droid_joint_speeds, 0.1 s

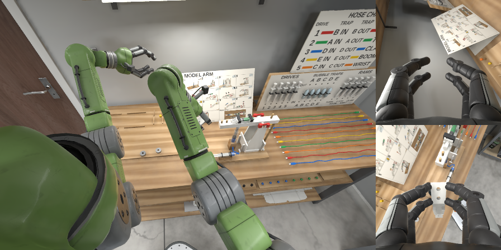R joints -55 48 23 51 33 -156 -134, 514 205 294, 43 -26 -87, -51 -86 0, 23, tips 19 -19 145, 18 20 145, -18 20 145, -18 -19 145. L joints 51 18 70 32 96 -106 -21, 611 500 412, 86 -35 -38, -36 12 -92, 32, tips 19 23 146, 18 -24 147, -18 -24 147, -18 24 147. Torso joints 778. Base. Head 29 49. Camera 100 34 772, 58 32 -75, 48 -88 0

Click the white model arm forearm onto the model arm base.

[0.01, -0.05, 0.05, 0.03, 0.04, -0.04, 0.02, 0.94, 0.000, 0.000, 0.000, 0.000, 0.000, 0.000, 0.000, 0.000, 0.000, 0.000, 0.000, 0.000, -0.02, -0.04, 0.04, 0.03, -0.01, 0.00, 0.02, 0.74, 0.000, 0.000, 0.000, 0.000, 0.000, 0.000, 0.000, 0.000, 0.000, 0.000, 0.000, 0.000, 0.000, 0.015, 0.197, -0.46, 0.00, 0.00]
